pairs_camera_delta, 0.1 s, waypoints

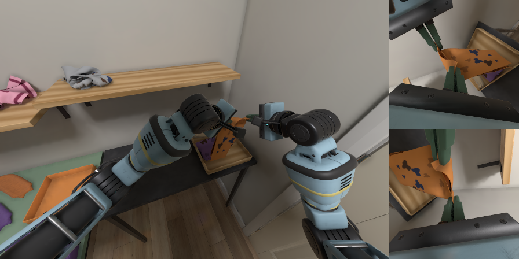R 212 -43 493, -26 -18 95, -13 -97 -22, 3. L 121 -28 475, 54 4 84, -58 74 34, 3. Base. Head 0 42. Camera 596, 0 -74 -67

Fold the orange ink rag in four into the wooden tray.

R: position x=+0 y=+0 z=+0 grip=+1 | L: position x=+0 y=+0 z=+0 rotation rx=+0.5 ry=-0.1 rz=-0.6 grip=+1 | base forward=+0 left=+0 turn_left=+0.0 | head pan=-0.1 tilt=-0.4
